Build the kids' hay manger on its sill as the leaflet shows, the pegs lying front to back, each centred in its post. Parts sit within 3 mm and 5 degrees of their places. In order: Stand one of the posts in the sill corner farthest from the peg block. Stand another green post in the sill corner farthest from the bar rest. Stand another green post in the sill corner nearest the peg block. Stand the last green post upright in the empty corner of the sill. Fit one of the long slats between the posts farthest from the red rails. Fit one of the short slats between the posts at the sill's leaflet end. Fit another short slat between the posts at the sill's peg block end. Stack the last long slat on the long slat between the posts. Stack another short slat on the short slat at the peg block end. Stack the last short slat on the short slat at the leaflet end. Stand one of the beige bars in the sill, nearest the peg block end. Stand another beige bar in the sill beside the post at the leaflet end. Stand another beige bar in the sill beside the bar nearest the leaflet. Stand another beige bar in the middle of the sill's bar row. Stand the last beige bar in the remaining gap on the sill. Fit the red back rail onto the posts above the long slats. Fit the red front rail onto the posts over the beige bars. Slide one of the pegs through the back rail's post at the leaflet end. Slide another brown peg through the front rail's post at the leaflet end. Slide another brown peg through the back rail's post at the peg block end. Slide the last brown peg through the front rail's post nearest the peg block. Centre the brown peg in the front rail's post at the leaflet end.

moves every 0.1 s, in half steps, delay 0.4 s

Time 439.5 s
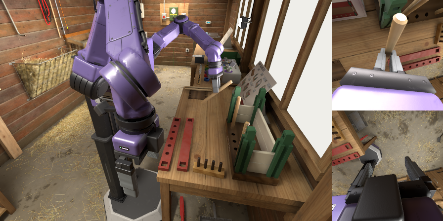C532 R487580316500600500467500406094e468491390 L570605466522594475444491418016e526527551

L555546402473496453500
L560556428476496460500
L556558454482496469500
L550554474488498477500
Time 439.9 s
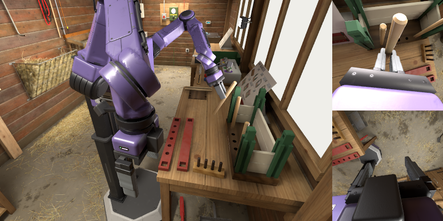C532 R487580316500600500467500406094e468491390 L574603445548581466445498417016e533523539

L536540487492498486500
hold
hold
L503504501
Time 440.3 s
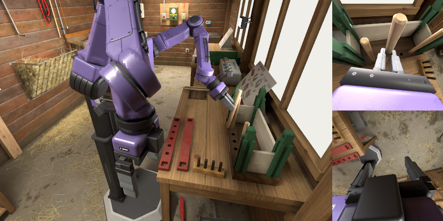C532 R488580316500600500467500406094e468491390 L582611432565563458447500415016e542531526

hold
hold
hold
hold
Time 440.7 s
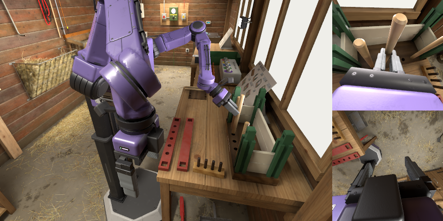C532 R488580316500600500467500406094e468491390 L587616430569558457447500415016e545536523

L500502500
L500504500499500498500
L500510500
L500514500
L501516502
L500520500
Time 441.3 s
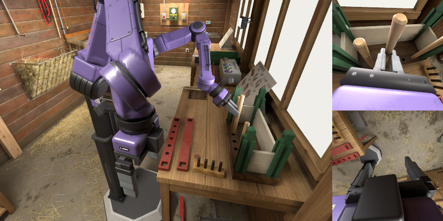C532 R487580316500600500467500406094e468491390 L587616431569558457447500415016e545536523

L500524500
L500528500
L500530500
L500532500
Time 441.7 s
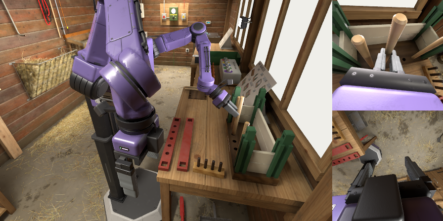C532 R487580316500600500467500406094e468491390 L587618431570557457447500415016e545537523

L500526500
L500518500
L500510500
hold
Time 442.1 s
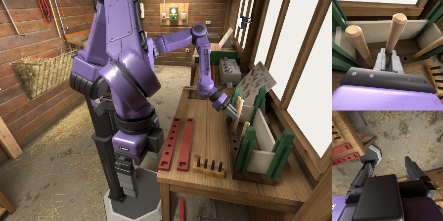C532 R487580316500600500467500406094e468491390 L587623431570557457447500415016e546541521

hold
L500502500502500499515
hold
hold
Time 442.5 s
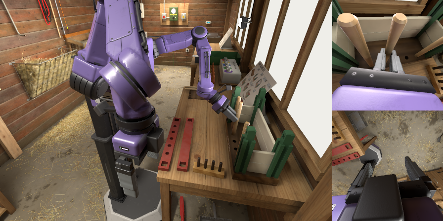C532 R487580316500600500467500406094e468491390 L587625431570557457447500415016e547542521

hold
L498498501
L493494505
L486488508
L478482514
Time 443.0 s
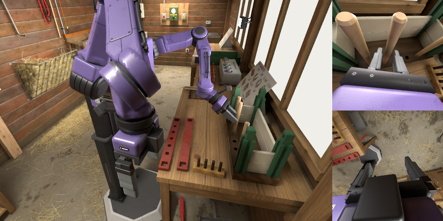C532 R488580316500600500467500406094e468491390 L587625431570557457447501415031e547542520

L469474518
L457456527
L449440533498498501500
L458430534497490508500
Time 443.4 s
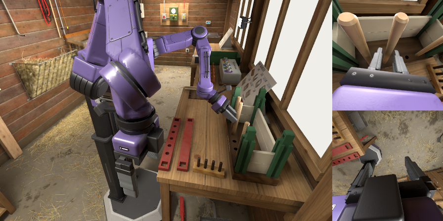C532 R487580316500600500467500406094e468491390 L586625431570557457447501415031e547542521

L474430535493482514500
L493430549489470525500
L502434569485458531500
L508438597481448537500
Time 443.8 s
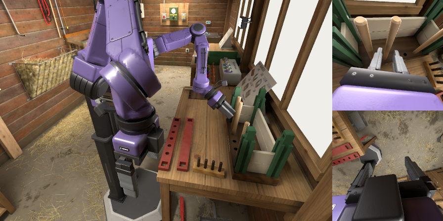C532 R488580316500600500467500406094e468491390 L580618435570557457448500415031e544536528

L509448620482442539500
L510460638481438537500
L511472648481436537500
L511482655481436532500
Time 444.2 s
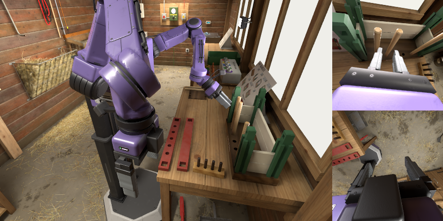C532 R487580316500600500467500406094e468491390 L578608441569562463459492409031e540532534

L511490659482436530500
L511502664485436526500
L510512666487438525500
L511524668490440522500
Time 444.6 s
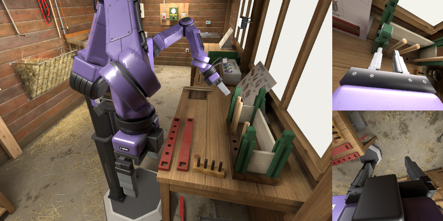C532 R487580316500600500467500406094e468491390 L579601461566572477491477403031e530533551

L510538666491444519500
L512554656495460513500
L512568641
L508570608
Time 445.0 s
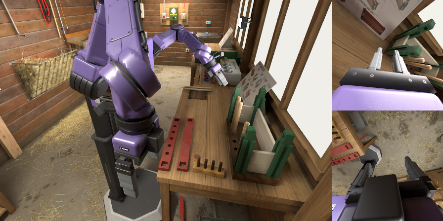C532 R487580316500600500467500406094e468491390 L582600488559581493530469410031e513549569

L505566576
L502554545502496499500
L502542523
L500528511
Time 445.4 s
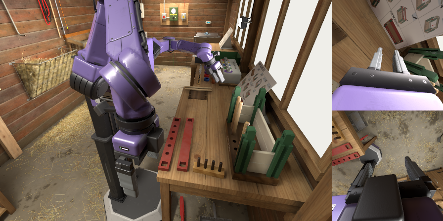C532 R487580316500600500467500406094e468491390 L584608511554584500550469419031e499568575

hold
hold
hold
hold
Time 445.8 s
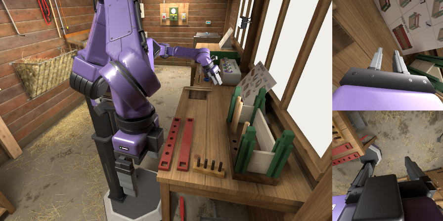C532 R487580316500600500467500406094e468491390 L584615518554584502551469420031e494573575

hold
L495512524504506509500
L491524550507512516500
L485538581513522529500
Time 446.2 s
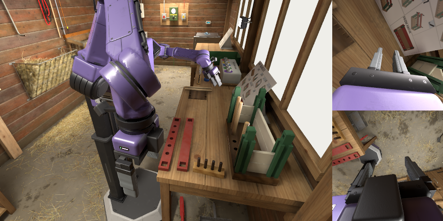C532 R487580316500600500467500406094e468491390 L584617519554584502551469420031e494573575

L479546601517530538500
L474548614518536547500
L471548618518542551500
L468546617515546554500
L467544615514548557500
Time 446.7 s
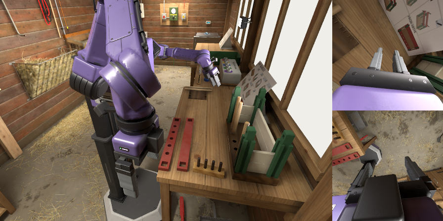C532 R487580316500600500467500406094e468491390 L583621526546589502548477415031e491574576

L466540616511550559500
L467538615506550559500
L467536615501550556500
L471534613498548555500
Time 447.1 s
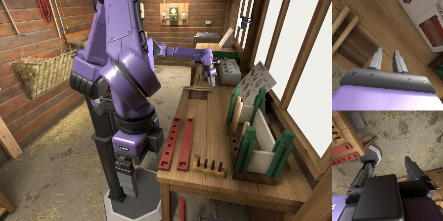C532 R487580316500600500467500406094e468491390 L579628541525597504535494406031e490572576

L475528607496542550500
L480524598494536542500
L484520583495528533500
L489516570495522524500
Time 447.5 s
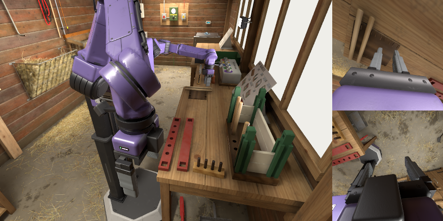C532 R487580316500600500467500406094e468491390 L574634559496600505509505401031e496565576

L494510546498514516500
hold
hold
hold
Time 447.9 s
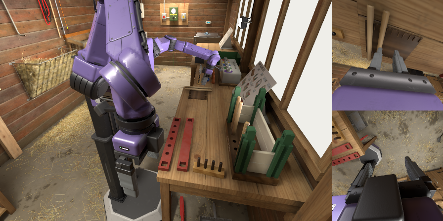C532 R488580316500600500467500406094e468491390 L570639576471596505486501401031e508558573

hold
hold
L496522500499500498500
L492544501
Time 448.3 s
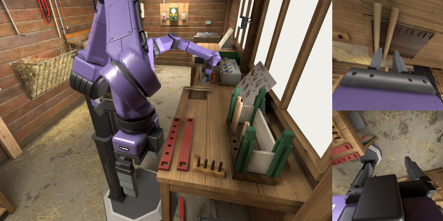C532 R488580316500600500467500406094e468491390 L570640580466594506482500402031e511557571

L486564502
L484572503
L486566502
L488554503
L492536501
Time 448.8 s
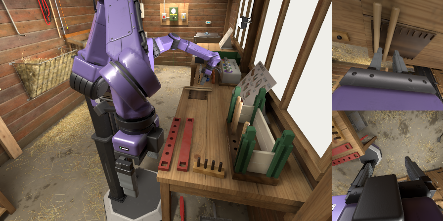C532 R487580316500600500467500406094e468491390 L570642580467594506481500402031e511557571

L494522501
hold
L498506501500500500468
hold
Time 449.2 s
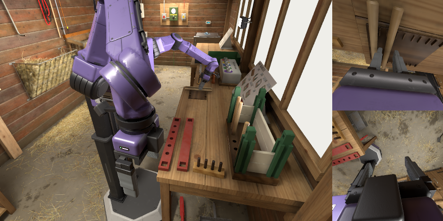C532 R488580316500600500467500406094e468491390 L567653581467594506482500402031e515558569

hold
hold
L500500500
L500492500
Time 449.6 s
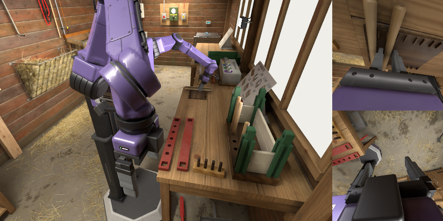C532 R487580316500600500467500406094e468491390 L567655581467594506481500402017e515558569

L500482500
L500462500
L500442500
L500426500
L500420500
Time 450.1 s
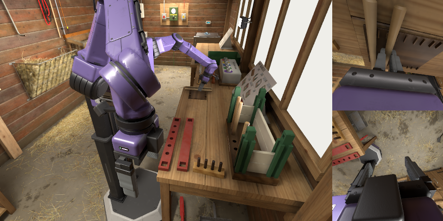C532 R487580316500600500467500406094e468491390 L567655581467594506481500402016e515558569

L500440500
L499464498
hold
L499494498
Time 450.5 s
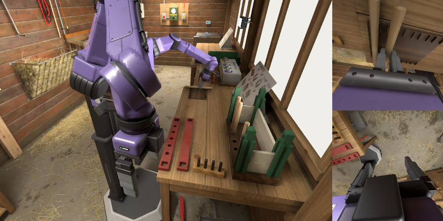C532 R487580316500600500467500406094e468491390 L567646581467594506481500402016e508558572

hold
hold
L502480475500498500500
L502462445502496499500
